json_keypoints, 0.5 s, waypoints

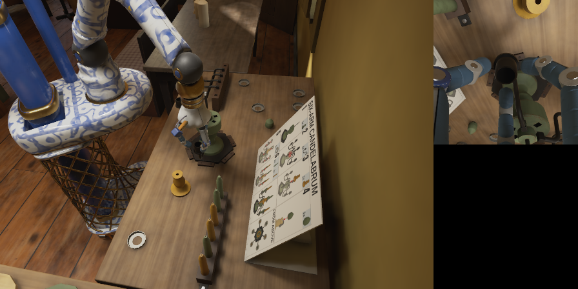R 271 -416 933, -2 -3 -100, -17 98 -3, 38, tips 0 -27 147, 23 14 146, -23 14 146. Base. Camera 111 -998 1551, 24 64 -72, 91 -40 -5
{"arm": {"points": [272.8, -411.8, 1052.7, 275.8, -444.3, 933.7, 265.8, -387.6, 931.9], "thumb": [0.0, -27.0, 146.8], "index": [23.0, 13.9, 146.3], "middle": [-22.8, 13.5, 146.1]}, "base": [0.0, 0.0, 0.000]}

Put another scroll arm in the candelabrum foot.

{"arm": {"points": [271.4, -328.8, 1113.1, 269.0, -361.4, 994.0, 269.4, -302.8, 992.3], "thumb": [0.0, -27.4, 145.9], "index": [23.3, 13.9, 146.1], "middle": [-23.2, 13.6, 146.2]}, "base": [0.3, 0.2, 0.000]}
